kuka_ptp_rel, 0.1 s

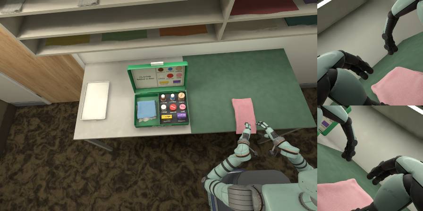R joints 18 20 -34 136 11 -71 55, 447 -39 97, 51 33 -80, 78 23 59, 57, tips 13 5 104, 18 74 105, 3 74 105. L joints 17 19 -33 137 11 -72 54, 447 43 96, 51 -32 -80, -78 22 -59, 57, tips 13 -5 104, 18 -74 105, 3 -74 105. Torso joints 184. Base. Camera 176 547 1209, 40 5 -92, -3 -100 -7

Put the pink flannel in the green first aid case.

R: PTP_REL {A1 -1.66, A2 0.60, A3 -0.82, A4 -0.65, A5 -3.89, A6 4.51, A7 -0.14}
R: GRIP(57.3)
L: PTP_REL {A1 -1.66, A2 0.81, A3 -0.80, A4 -0.60, A5 -3.79, A6 4.56, A7 -0.12}
L: GRIP(57.3)
